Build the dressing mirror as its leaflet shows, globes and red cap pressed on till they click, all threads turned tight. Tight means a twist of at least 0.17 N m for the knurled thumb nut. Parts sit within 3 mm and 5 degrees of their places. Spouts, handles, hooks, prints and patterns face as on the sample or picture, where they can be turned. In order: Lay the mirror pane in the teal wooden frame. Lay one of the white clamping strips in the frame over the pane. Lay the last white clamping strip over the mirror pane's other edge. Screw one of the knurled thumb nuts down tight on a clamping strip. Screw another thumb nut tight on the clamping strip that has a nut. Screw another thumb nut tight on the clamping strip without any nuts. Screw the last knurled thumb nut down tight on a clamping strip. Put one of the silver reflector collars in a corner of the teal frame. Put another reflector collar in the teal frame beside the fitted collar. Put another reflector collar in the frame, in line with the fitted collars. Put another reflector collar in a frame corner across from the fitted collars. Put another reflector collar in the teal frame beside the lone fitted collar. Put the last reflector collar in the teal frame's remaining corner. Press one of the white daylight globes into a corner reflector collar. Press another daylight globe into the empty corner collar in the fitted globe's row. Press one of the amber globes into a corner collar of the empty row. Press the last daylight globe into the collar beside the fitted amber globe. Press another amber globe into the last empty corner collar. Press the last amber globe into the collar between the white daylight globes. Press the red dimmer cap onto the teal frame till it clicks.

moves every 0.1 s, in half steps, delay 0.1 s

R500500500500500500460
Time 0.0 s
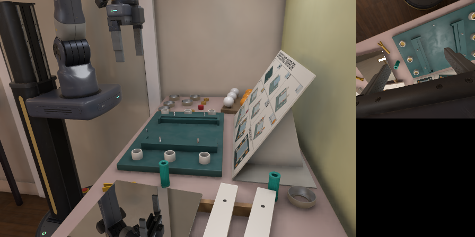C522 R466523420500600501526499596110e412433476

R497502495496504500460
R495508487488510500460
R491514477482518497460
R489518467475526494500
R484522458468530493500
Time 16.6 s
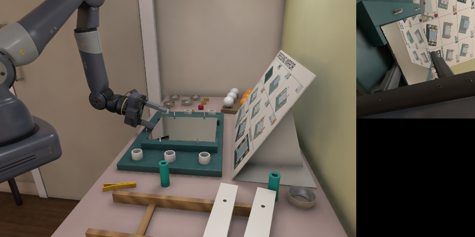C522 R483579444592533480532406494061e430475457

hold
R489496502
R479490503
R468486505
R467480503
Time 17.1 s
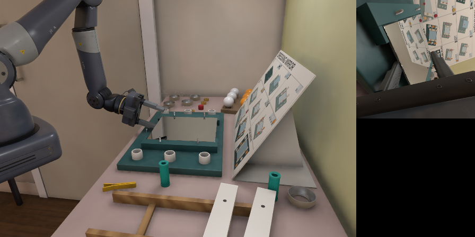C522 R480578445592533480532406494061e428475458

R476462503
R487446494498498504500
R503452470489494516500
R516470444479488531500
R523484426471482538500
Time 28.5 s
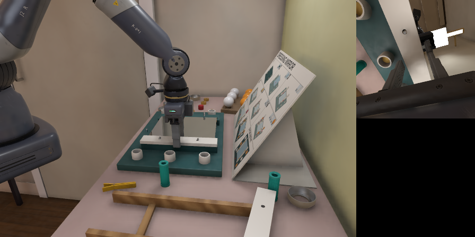C522 R495584410499600500520500598049e445457403

R512456462500482500500
R525460434500470500500
R536468408500460500500
R541478396500452500500
R541486389500448500500
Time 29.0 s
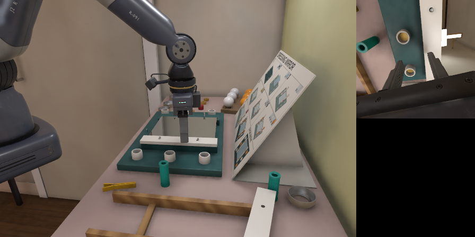C522 R500574397500600500499500600049e442454396

R543490388498448501500
R544492387497448499500
R544494387499448498500
R540494392500450500500
R538494400498454501500
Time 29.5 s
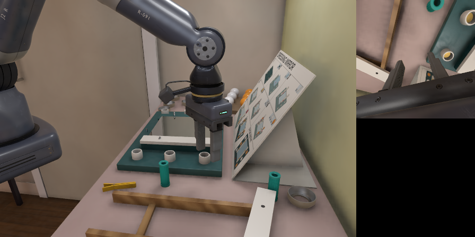C522 R513571367500600500452500588049e447460381

R534494410497458499500
R531496416499460498500
R529496427500466500500
R527498435498470501500
R521498445497474499500
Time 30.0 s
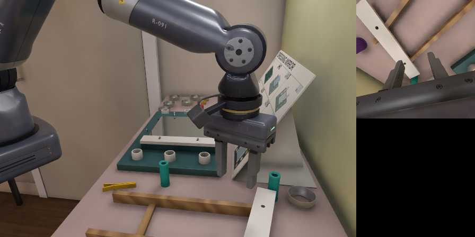C522 R522570345500600501424499565049e453472368

R518500452499478498500
R514500461500482500500
R512502469500486500500
R507504480499490498500
R503504489499494498500
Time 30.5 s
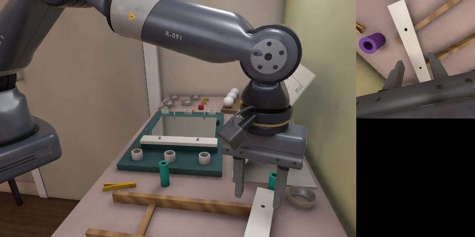C522 R528571331500600500412499547049e456481362

R501502497
hold
R498500501
hold
R498500501
R500514507
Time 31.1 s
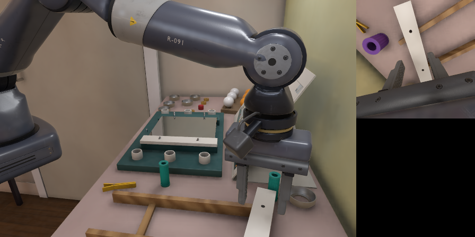C522 R529572329500600500410500544049e456482361

R503532512
R503546512
R501552509500500500500
R499548505
R498538501
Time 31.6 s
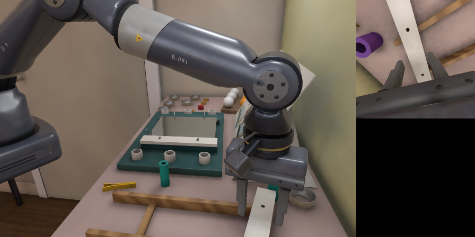C522 R529579331500600500410500544049e458487361

R498526501
R498518501
R498508501
hold
hold
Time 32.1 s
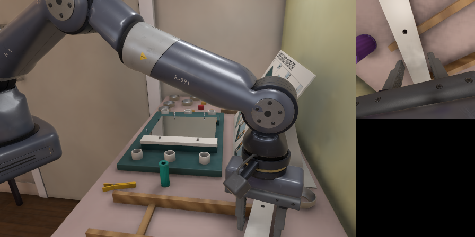C522 R529588331500600500410500544049e460491361

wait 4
R499498503500500500460
R499498503500500500460
R498498501500500500460
R497498499500500500490
R498498501500500500490
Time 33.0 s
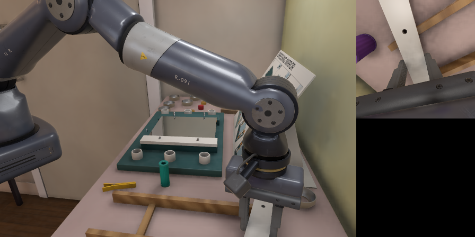C522 R529588332500600500410500544037e460491361

R498498501500500500490
R498486501
R498466501
R498440501
R497420502
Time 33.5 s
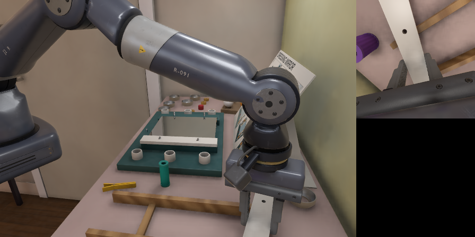C522 R529584331500600500410500544037e459489361

R475414501500498500500
R438424502500496500500
R418446523500486500500
R421474563500470500500
R440494599498458501500
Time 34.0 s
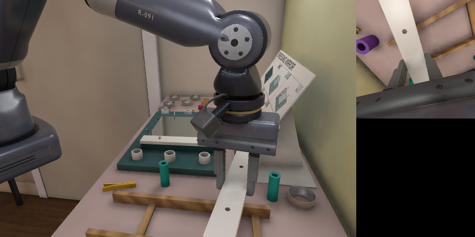C522 R517566335500600500407500537037e449470364

R461498619499452503500
R477498625501450502500
R486498625501450502500
R491498624500452500500
R494500627500452500500
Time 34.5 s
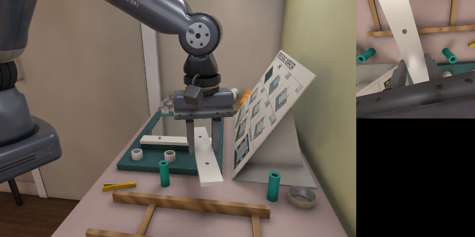C522 R508565363500600499400500498037e443456379

R494498627502452499500
R496498626503452501500
R498498625501452502500
R498500625500452500500
R496500626502450499500
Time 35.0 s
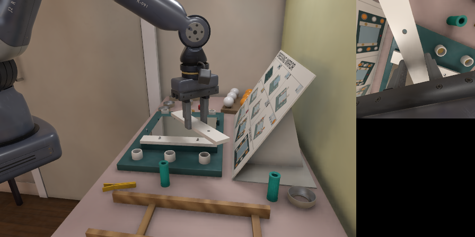C522 R507566400499600499413499450037e442453396

R497498623502450499500
R497498620500454500500
R498498618500456500500
R496498607501458502500
R497498597503462501500
